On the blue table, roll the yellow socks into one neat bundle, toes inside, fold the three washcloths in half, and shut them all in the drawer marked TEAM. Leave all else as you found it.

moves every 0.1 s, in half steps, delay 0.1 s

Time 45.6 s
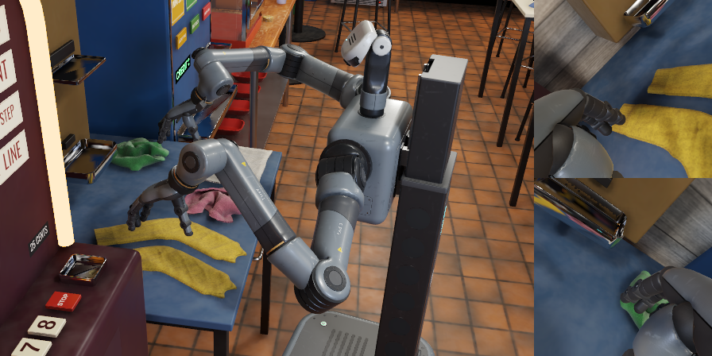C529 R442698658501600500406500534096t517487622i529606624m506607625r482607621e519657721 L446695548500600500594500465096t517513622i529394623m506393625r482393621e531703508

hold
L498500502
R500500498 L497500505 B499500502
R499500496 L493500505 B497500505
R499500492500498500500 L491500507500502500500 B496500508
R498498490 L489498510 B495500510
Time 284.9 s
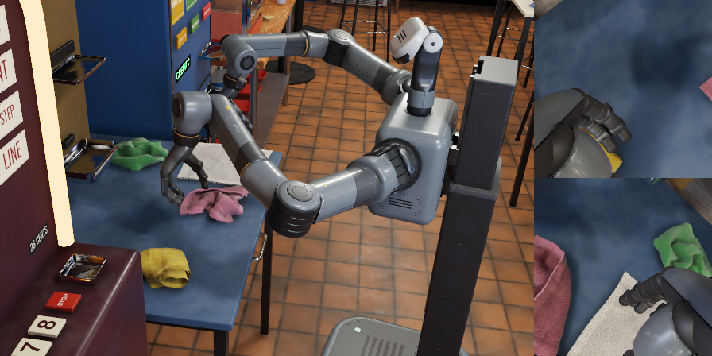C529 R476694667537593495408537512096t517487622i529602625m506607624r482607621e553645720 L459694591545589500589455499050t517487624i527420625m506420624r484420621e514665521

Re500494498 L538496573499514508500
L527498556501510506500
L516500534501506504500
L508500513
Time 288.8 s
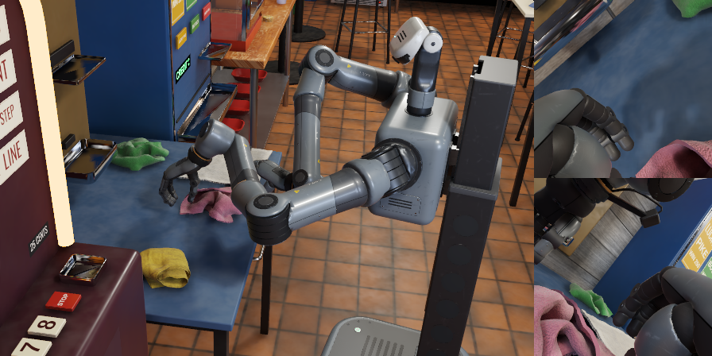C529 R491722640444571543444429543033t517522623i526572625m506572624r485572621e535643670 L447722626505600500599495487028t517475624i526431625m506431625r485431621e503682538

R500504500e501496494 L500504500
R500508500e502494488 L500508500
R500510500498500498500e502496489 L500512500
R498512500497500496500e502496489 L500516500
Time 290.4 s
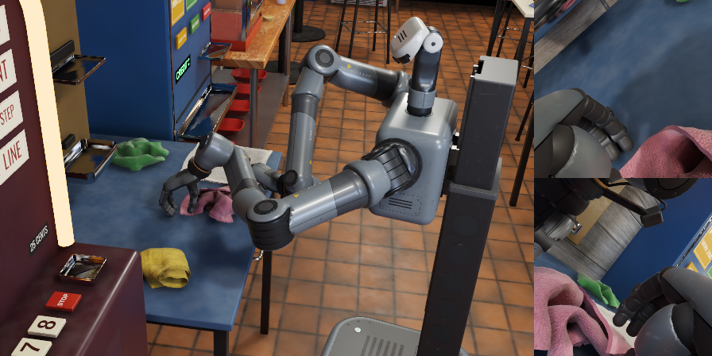C529 R487727643447574541441433545033t517522623i526572625m506572624r485572621e535642670 L447730626505600500599495487028t517476624i526431624m506431625r485431621e504686538

R498500500
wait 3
Rt500504500i500496500m500495500r500495500 L502504500t500495500i500504500m500505500r500505500
R500498500
R500496500i500496500m500495500r500495500 Lt500495500m500505500r500505500
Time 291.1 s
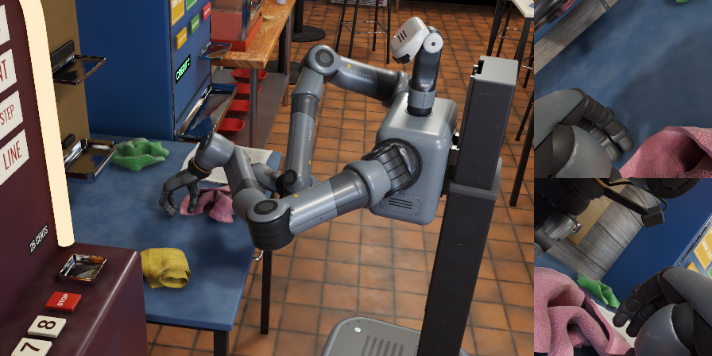C529 R486727644447574541441433545028t517525623i526569625m506569625r485569621e535642670 L447730627505600500599495487023t516473624i525434624m506434625r486434621e504686538

Rt500503500i500496500m500495500r500495500 Lt500495500i500504500m500505500r500506500
R500498500i500496500m500495500r500495500 L500502498t500495500i500504500m500505500r500505500
R500498500t500503500i500496500m500495500r500495500 Lt500495500i500504500m500505500r500506500
R500496500t500503500i500495500m500495500r500495500 Lt500495500i500504500m500505500r501506500
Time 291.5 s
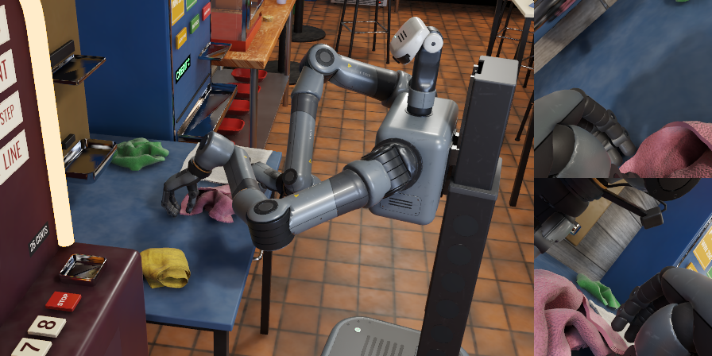C529 R486726644447574541441433545020t517527623i525565625m506563625r486563621e535642670 L447730626505600500599495487014t516469624i525438624m506440625r486440621e504686538

Rt500503500i500495500m500495500r500495500 Lt500495500i500504500m500505500r501506500
R500498502t499503500i500495500m500495500r500495500 Lt501494500i500504500m500505500r501506500
Rt499503500i500495500m500495500r500495500 Lt501494500i500505500m500505500r501506500
R498498500t500504500i500495500m500495500r500495500 Lt501493500i500505500m500505500r501506500
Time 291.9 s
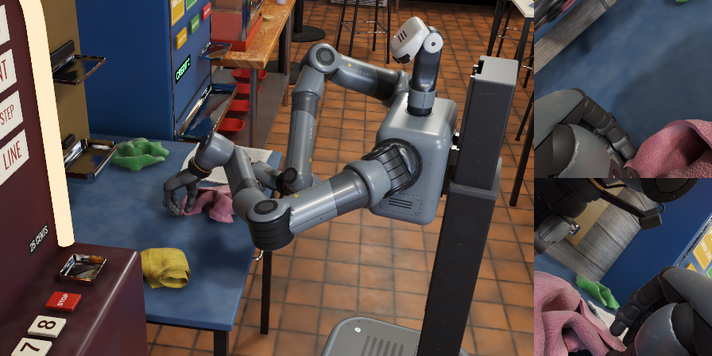C529 R486726644447574541441433545012t517530623i525560625m506558625r486558621e536641670 L447730626505600500599495487005t516465624i525441625m506445625r487447621e504686538

Rt500504500i500495500m500495500r500495500 Lt500493500i500505500m500506500
R500500500t500504500i500495500m500495500r500495500 Lt500495499i499506500m500507499r500503499
Rt500504500i499495500m500495500r500495500 Lt500497499i499507500
Rt500504501i499494500m500495500r500495500 Li499508498m500503498
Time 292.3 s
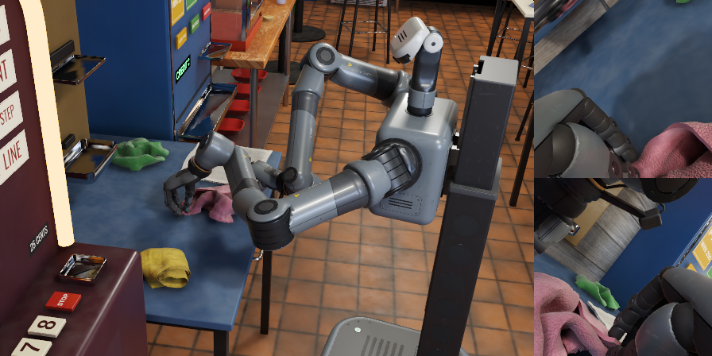C529 R486725644447574541441433545001t517535623i524553625m506551625r487551621e536641670 L447730626505600500599495487000t516464625i524447626m506448626r487452621e504686538

Rt500504500i499494499m500496500 L500506500t502481494i499508496m500506496
Rt500506500 Lt504468488i499513494m500509495
Rt500507499r500499500 Lt506459481i499517491m500512494
Rt502516495i499491497m500495497 Lm500513493
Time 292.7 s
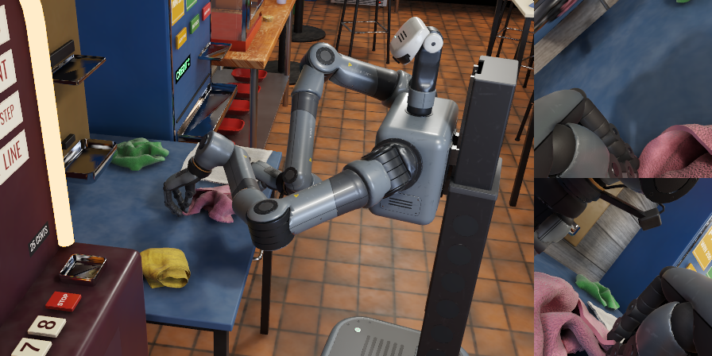C529 R486725644447574541441433545000t516535625i524551625m506549626r487548621e536641670 L447730627505600500599495487000t515461625i523455623m506448626r487453621e504686538

Rt504528488i499483493m500491495 Lt507462481m500514493
Rt506537481i498478489m500488493
Rt506536482m500489494
hold
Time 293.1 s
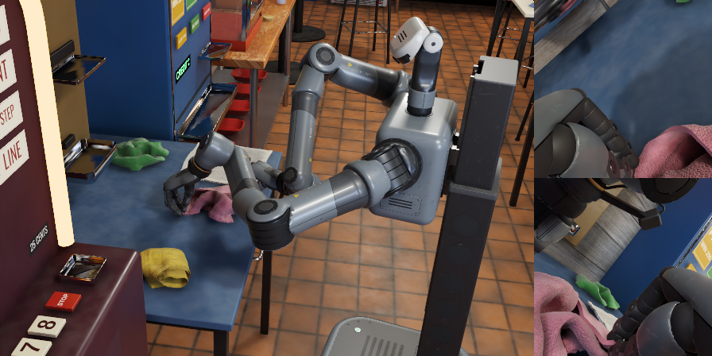C529 R486725644447574541441433545000t516539624i524550625m506548625r487548621e536641670 L447730627505600500599495487000t514456623i524452624m506447627r487453621e504686538

Rt506534483 Lt507467483
R496490503497500496500 L500494498
R494478503495496493500 L500480498
R491466507492494489500 L500462498
R487454510490492487500 L501448496
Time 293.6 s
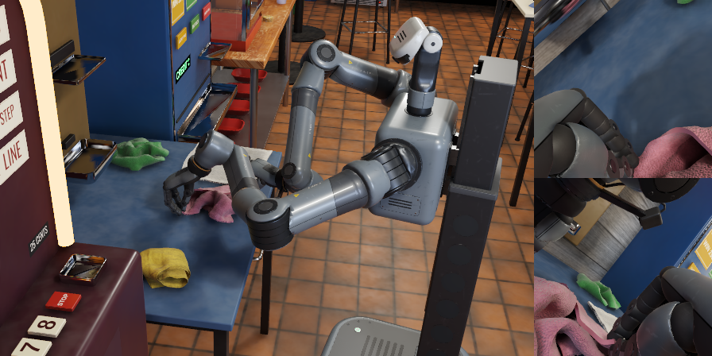C529 R486723644449577538437437546000t516539624i524550625m506548625r487548621e538636675 L447728626505600500599495487000t514456623i524451624m506447627r487453621e503685537

R486446512489488483500 L499440492500500502500
R482442513489486480500 L498438488e499470492
R478442516489484480500 L501436484500500502500e502464486
R475444518489482480500 L505436479500500502500
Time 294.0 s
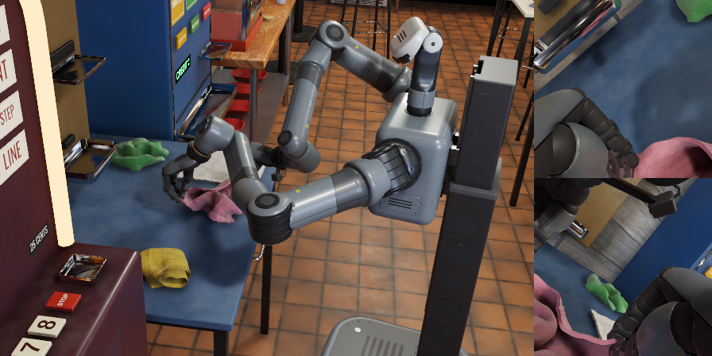C529 R482711646457586527426449544000t516539624i524550625m506548625r487548621e545626689 L447715624504600500599496486000t514456623i524451624m506447627r487453621e503678535

R475448520491480479500 L504438473501500504500
R471448521491480481500 L505440467
R471454519491482481500 L506446465500500502500
R473460519491484483500 L509452466500500502500
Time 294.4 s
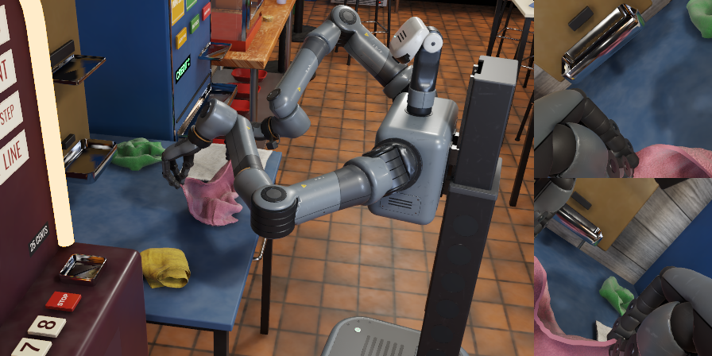C529 R477700650468593515414464536000t516540624i524550625m506548625r487548621e554622703 L448702618502600500599498486000t514456623i524451624m506447627r487453621e506673530

R478470514494486487500 L507464470500500502500
R483478511494490491500 L504474477500500502500
R491490506497496494500 L502488488
R496496503
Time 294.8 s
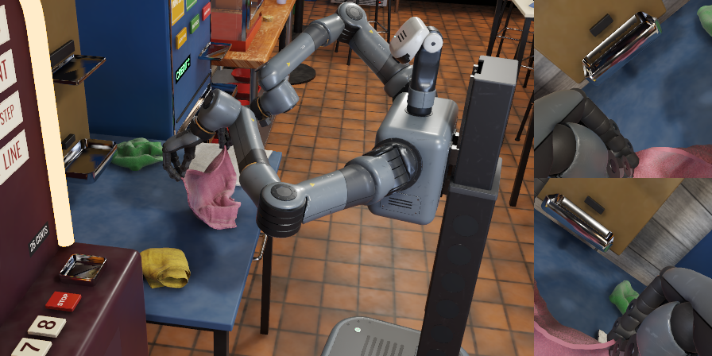C529 R473695652475596508408473530000t515540624i524550625m506548625r487548621e557623708 L449695612500600500599500486000t514456623i524451624m506447627r487453621e509670526

L500500500
hold
hold
hold
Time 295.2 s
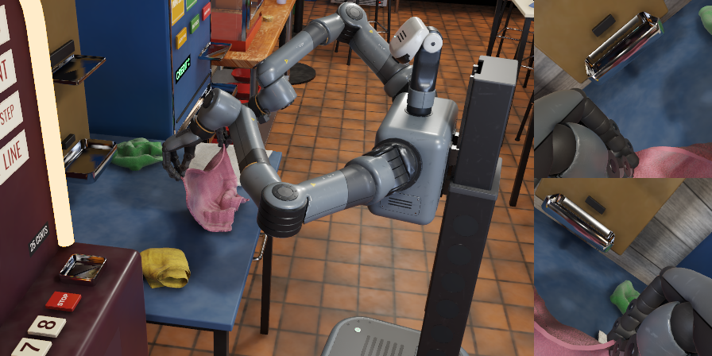C529 R472694652476597508408474529000t515540624i524550625m506548625r487548621e557623708 L449695612500600500599500486000t514456623i524451624m506447627r487453621e509669526

hold
hold
hold
hold
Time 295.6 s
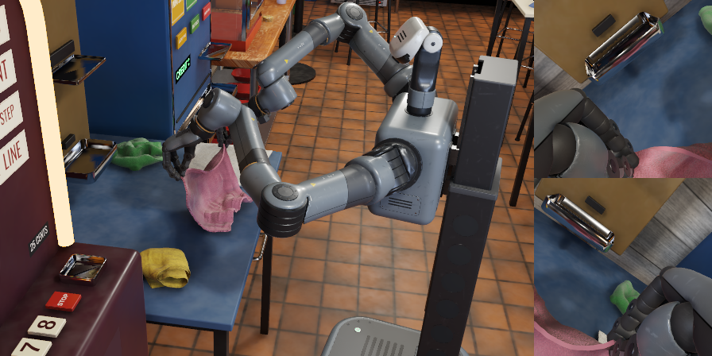C529 R472694652476597508408474529000t515540624i524550625m506548625r487548621e557623708 L449695612500600500599500486000t514456623i524451624m506447627r487453621e509669526

R498490500499498496500 L503488495500500498500
R494478499498496490500 L508476489499500496500
R492466499496494485500 L513464482499500494500
R489456498495492479500 L517456477500500490500
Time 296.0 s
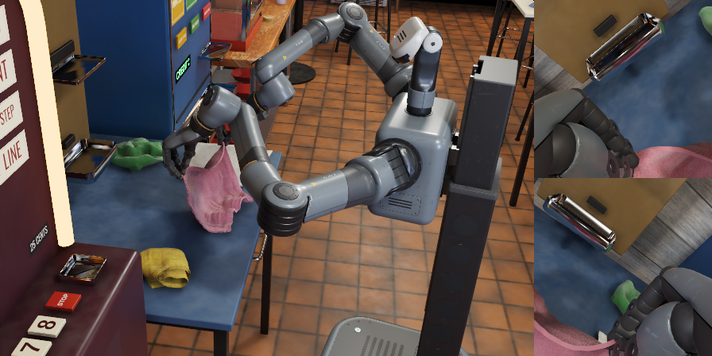C529 R472692652479597507407478528000t515540624i524550625m506548625r487548621e558623709 L450692611501600500599499486000t514456623i524451624m506447627r487453621e509668525

R488446498494490475500 L518446475500498488500
R487440496494490473500 L520440473498500488500
R485440496494490473500 L520438471498500488500
R485442494494490473500 L520440471498500486500
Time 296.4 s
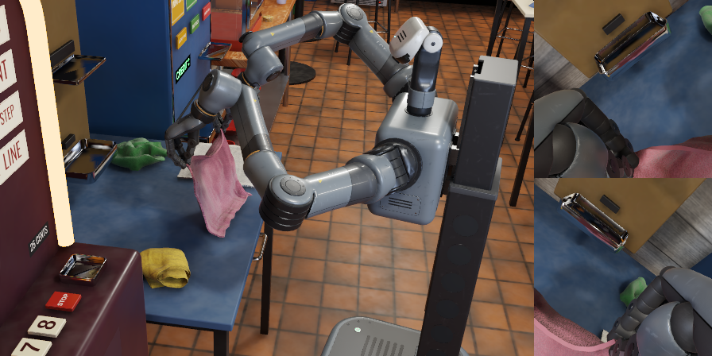C529 R470681652496600502403496523000t515540623i524551625m506545624r487548621e557624709 L454682605509600499599491486000t514456623i524451624m506447627r487453621e511663524

R485446494494490475500m500494496 L520444471498500486500
R487452496495492479500 L518452475498500490500
R492462499495494483500 L513460482501500492500
R496474499498494488500 L510472488499500494500
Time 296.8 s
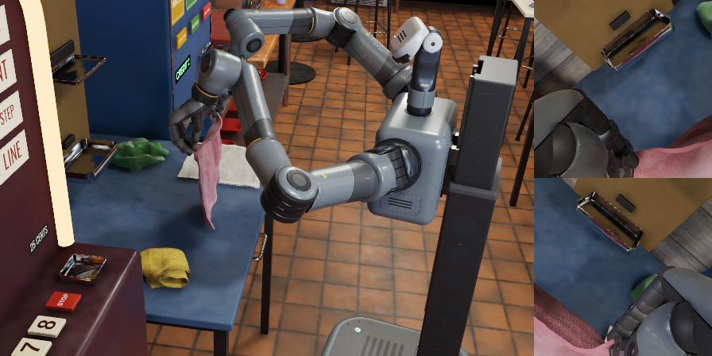C529 R467668650517599498403517515000t516541623i524551625m506544623r487548621e552626704 L459669598518598498597482487000t514456623i524451624m506447627r487453621e512658523

R496488499499496494500 L505484493499500496500
R498496500 Le502492500
hold
hold
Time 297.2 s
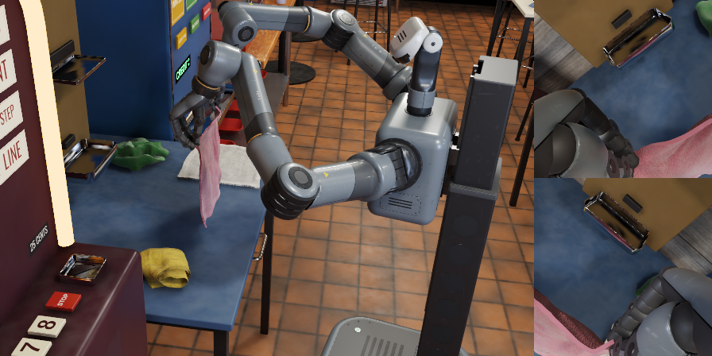C529 R466666650521598497403521513000t516541623i524551625m506544623r487548621e551626702 L459666597521598498597479486000t514455623i524451624m506447627r487453621e512657523

hold
hold
hold
hold
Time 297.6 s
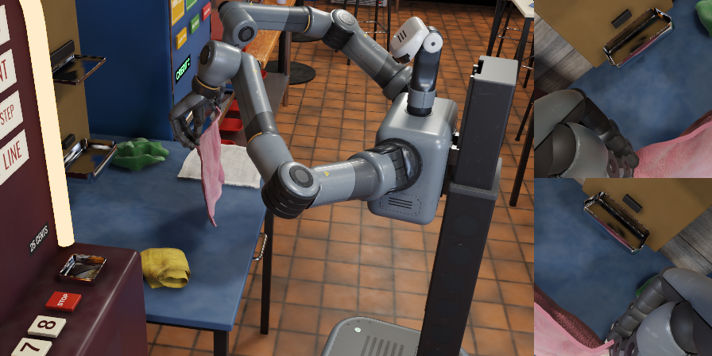C529 R466666650520598497403521513000t516541623i524551625m506544623r487548621e551626702 L459666597521598498597479487000t514455623i524451624m506447627r487453621e512656523

hold
hold
hold
hold
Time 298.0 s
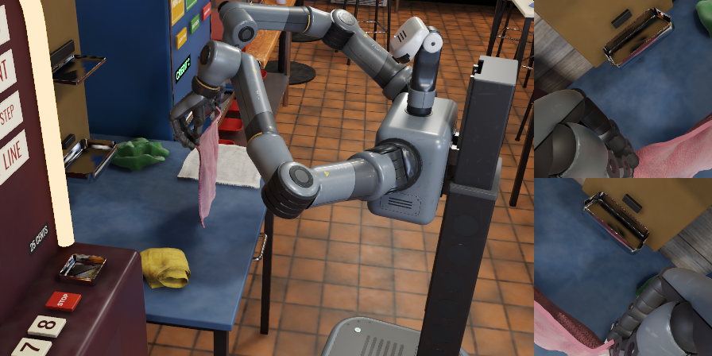C529 R466666650520598497403521513000t516541623i524551625m506544623r487548621e551626702 L459666597521598498597479487000t514455623i524451624m506447627r487453621e512657523

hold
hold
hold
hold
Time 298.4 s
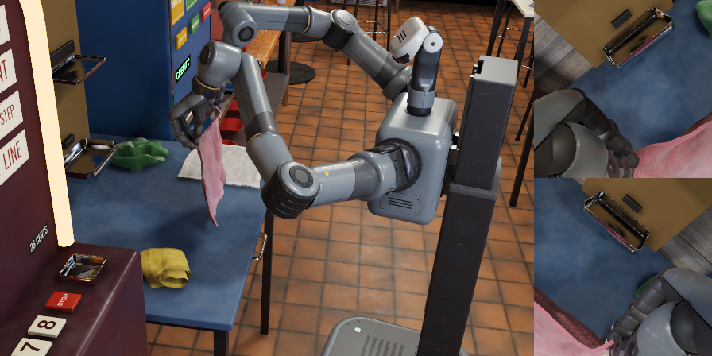C529 R466666650520598497403521513000t516541623i524551625m506544623r487548621e551626702 L459666597521598498597479487000t514455623i524451624m506447627r487453621e512657523

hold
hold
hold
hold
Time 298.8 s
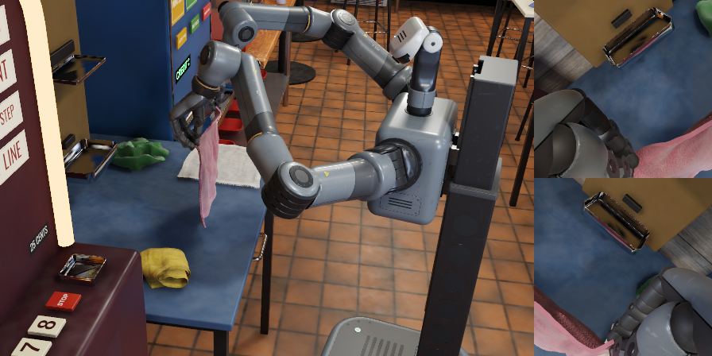C529 R466666650520598497403521513000t516541623i524551625m506544623r487548621e551626702 L459666597521598498597479487000t514455623i524451624m506447627r487453621e512657523

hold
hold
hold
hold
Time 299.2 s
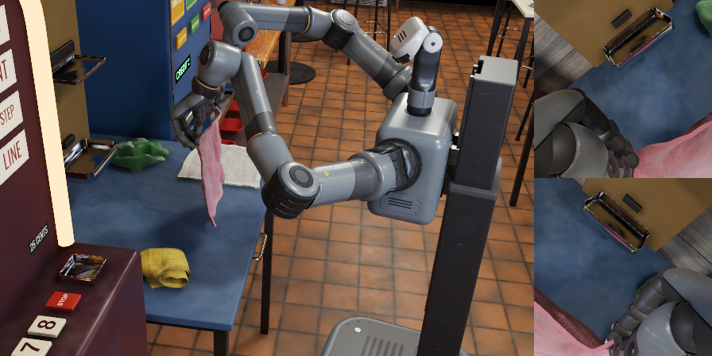C529 R466666650520598497403521513000t516541623i524551625m506544623r487548621e551626702 L459666597521598498597479487000t514455623i524451624m506447627r487453621e512657523

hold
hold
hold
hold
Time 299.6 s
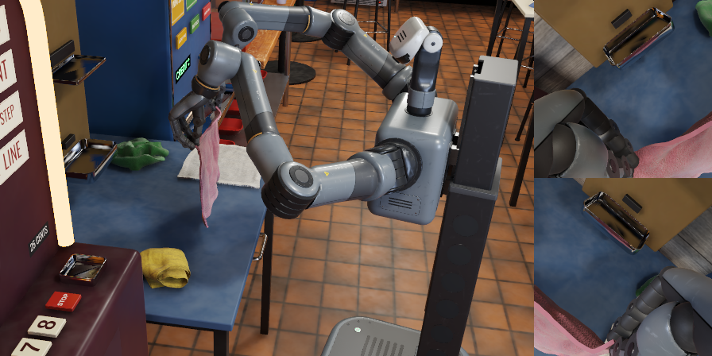C529 R466666650520598497403521513000t516541623i524551625m506544623r487548621e551626702 L459666597521598498597479487000t514455623i524451624m506447627r487453621e512657523

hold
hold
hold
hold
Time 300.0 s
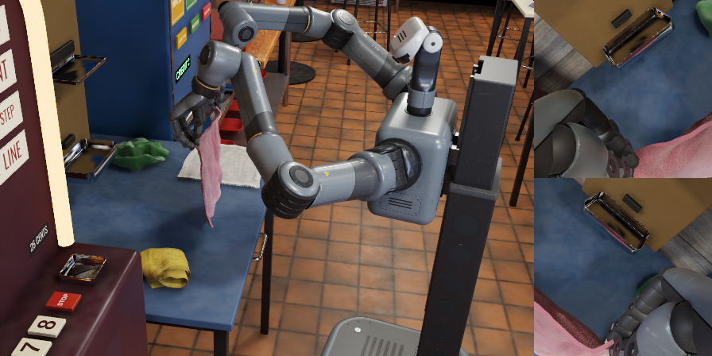C529 R466666650520598497403521513000t516541623i524551625m506544623r487548621e551626702 L459666597521598498597479487000t514455623i524451624m506447627r487453621e512657523

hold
R514504498 L514506498
R528512498 L528512496
R538518498 L536518494
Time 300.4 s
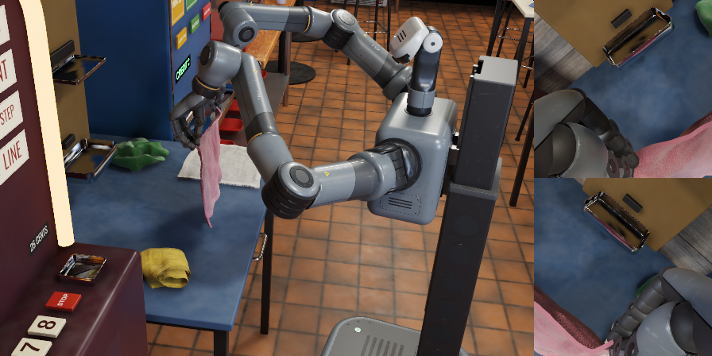C529 R467666650521598497403521513000t516541623i524551625m506544623r487548621e551626703 L460666597521598498597479487000t514455623i524451624m506447627r487453621e513656523

R538526498 L536526496
R524534498 L524536496
R506542499 L506542499
R484546503500500498500 L486546500
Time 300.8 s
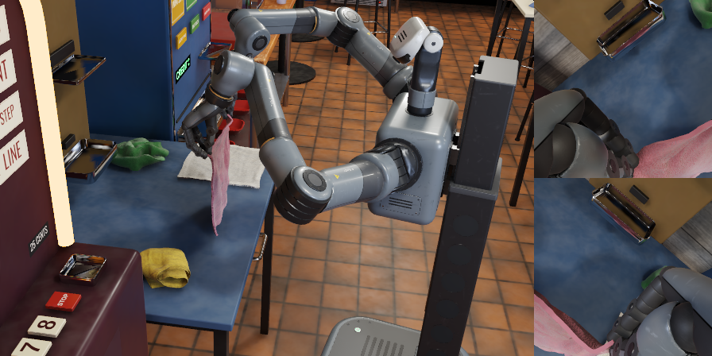C529 R475673649520598497403520513000t516541623i524551625m506544623r487548621e554627709 L467673596520598497597480487000t514455623i524451624m506447627r487453621e519656517

R468548505e480516489 L470548503
R460546506499500496500 L460546504500500498500
R458540505499500496500 L458542505499500496500
R457538507499500496500 L456538505499500496500
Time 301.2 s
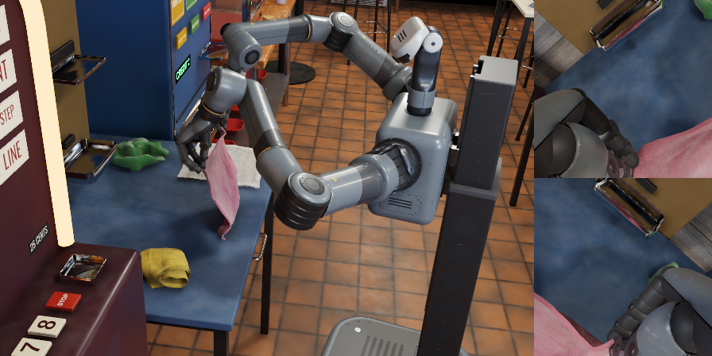C529 R468683650523597497403523513000t516541623i524551625m506544623r487548621e549632705 L461683596522598498597478487000t514455623i524451624m506447627r487453621e516661519

R455536507499500496500 L452536506499500496500
R453536508499500496500 L452536506497500496500
R454536505499500496500 L454536505499500496500
R454538505499500494500 L456538505499500494500
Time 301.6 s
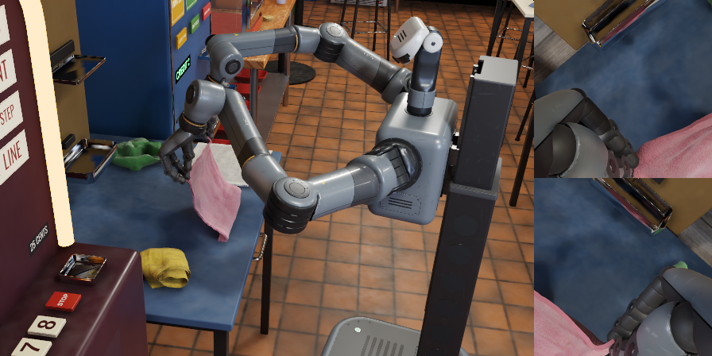C529 R458691652526597496404526513000t516541623i524551625m506544623r487548621e542639700 L451691598526597497596474487000t514455623i524451624m506447627r487453621e511666524

R457538507499500494500 L456536505499500494500
R457536507499500494500 L455536507499500494500
R455536507499500494500 L454536505499500494500
R454538505501500494500 L456538505499500494500
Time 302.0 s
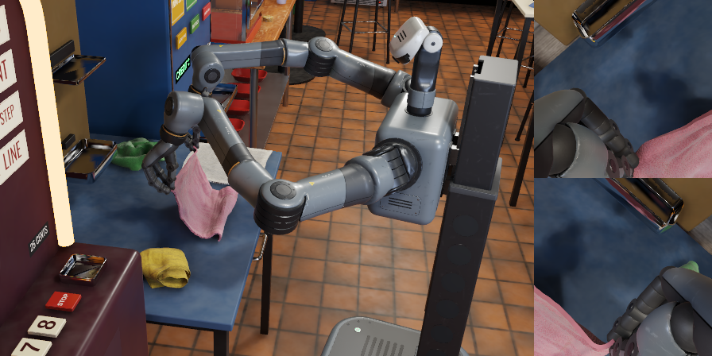C529 R448699653531595496406531512000t516541623i524551625m506544623r487548621e536648690 L441699599531595496594469487000t514455623i524451624m506447627r487453621e506670531

R454538505501500494500 L456536505499500494500
R462532506499502494500 L464530504499500496500
R479518505 L472522502500498498500
L480518501500500498500
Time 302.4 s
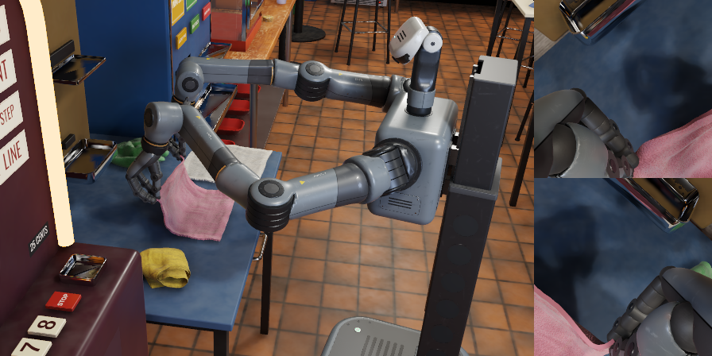C529 R440707654536593495408536512000t516541623i524551625m506544623r487548621e532660669 L432706601535594496593465487000t514455623i524451624m506447627r487453621e502673537

L490508502
L498502502498500500500
L500498500
hold
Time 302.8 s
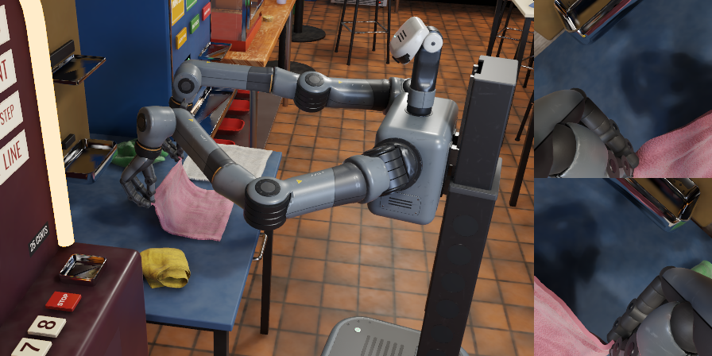C529 R439707654535593495407536513000t516541623i524551625m506544623r487548621e532661668 L430708601536593495592464487000t514455623i524451624m506447627r487453621e501674539

hold
hold
hold
hold
R504502501502500502500 L508500499501500504500
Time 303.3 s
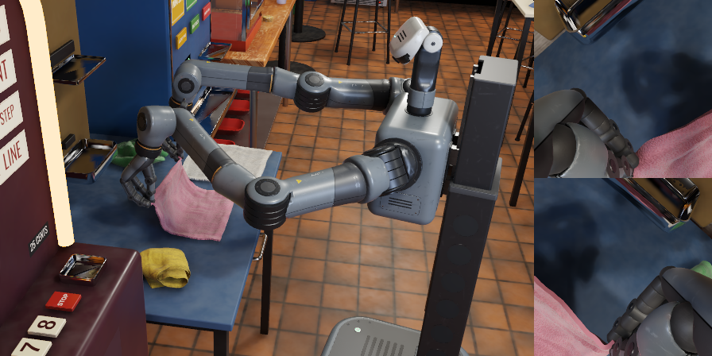C529 R439706654535593495407535513000t516541623i524551625m506544623r487548621e532661668 L430708601536593495592464487000t514455623i524451624m506447627r487453621e501674539

R514500500503498508500 L520498499501500508500e516496471
R528496500502498514500 L532496499502500512500e524492458
R538496498501500518500 L540496498503500516500
R544500495501500520500 L546498495503500520500
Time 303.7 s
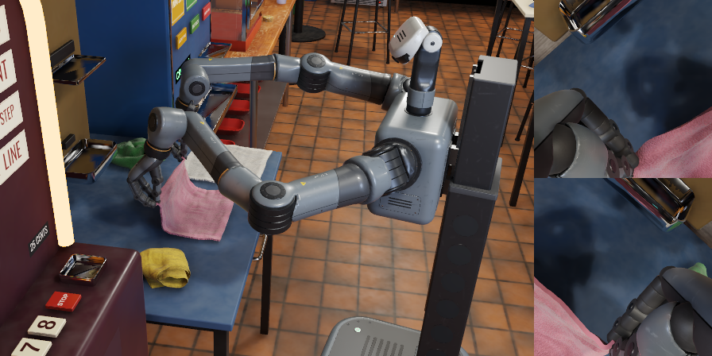C529 R444707654527596497405527513000t516541623i524551625m506544623r487548621e535650690 L436708600527596496595473487000t514455623i524451624m506447627r487453621e506673531

R545502493503498522500 L550498494503500522500
R549506492503498522500 L552500494503500522500
R551508492501498522500 L552502494503500522500
R551512492501500522500 L552510494501500522500
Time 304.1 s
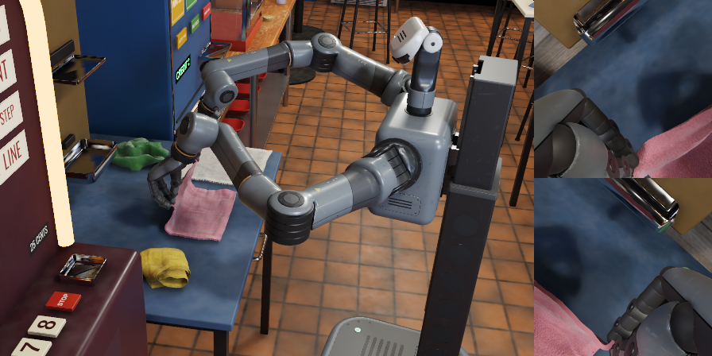C529 R452708653512599499402512513000t516541623i524551625m506544623r487548621e541643701 L445708599512599499598488487000t514455623i524451624m506447627r487453621e513671522

R551518492503500522500 L552516494502500524500
R551522492503500522500 L550522494503500522500
R549524492503500522500e524466508 L548526494503500522500
R543526493503500520500 L544528495501502520500
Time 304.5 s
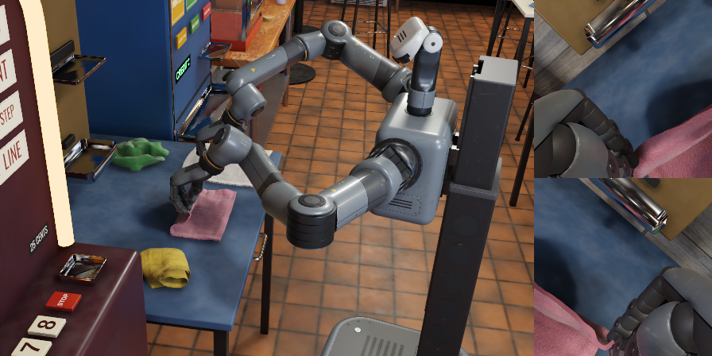C529 R464712652492600502401492513000t516541623i524551625m506544623r487548621e549634708 L457712598492600501599508487000t514455623i524451624m506447627r487453621e525666511

R540530494503500518500 L540532494501502518500
R534532497503500516500 L534534495503500516500
R528532496502500514500 L530534499502500514500e518514487
R522526497502500510500 L523528504502502510500e512548488
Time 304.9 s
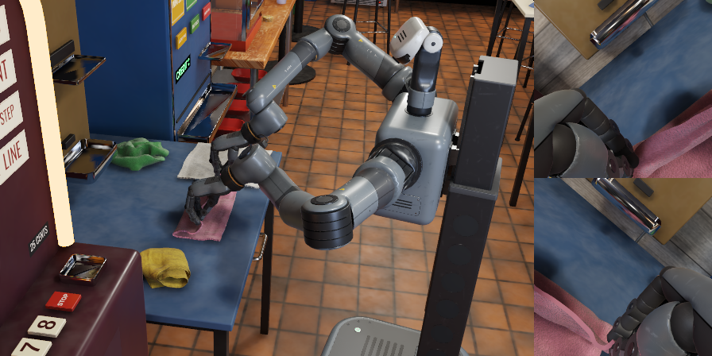C529 R471719651480598503403480513000t516541623i524551625m506544623r487548621e551632708 L464719597480598503597520487000t514455623i524451624m506447627r487453621e531666507

R514520498501500508500e498506500 L516522501501502508500e513566490
R506510499e496500499 L508512497e511546494
Re498496498
R502500500
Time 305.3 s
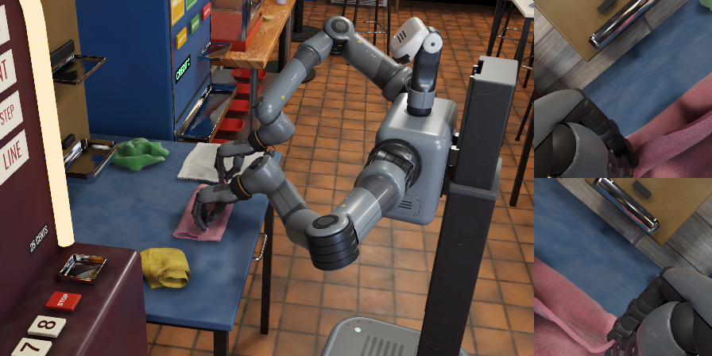C529 R473721650476597504404476512000t516541623i524551625m506544623r487548621e550632708 L466721597476597504596524487000t514455623i524451624m506447627r487453621e533675506

hold
hold
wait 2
R500500500 L500502500
R502504500498500502500 L504506499e504518499
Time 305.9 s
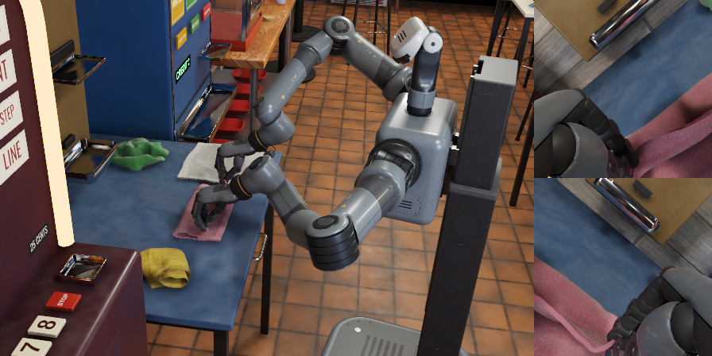C529 R473722650477597504404476513000t516541623i524551625m506544623r487548621e550632708 L466722597476597504596524487000t514455623i524451624m506447627r487453621e533675506

R506510499499500504500 L508510499500500502500e512544498
R512514498501500506500 L512516500499502506500e520570499
R514518498501500506500 L516520499499500506500e527588504
R516520499501500506500 L516522497501500506500e537590506
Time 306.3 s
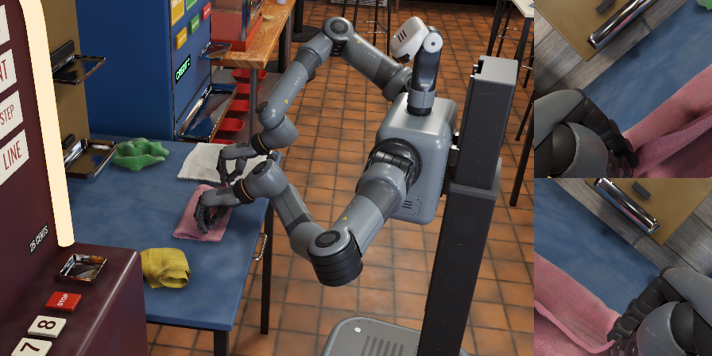C529 R475724650473596504404473513000t516541623i524551625m506544623r487548621e550633708 L467724596474596504595527486000t514455623i524451624m506447627r487453621e535683505

R514520500501500506500 L516520497501500506500e539576506
R514518498 L514516496e531550505
R510512498501500504500 L510512496501500504500e521526503
hold
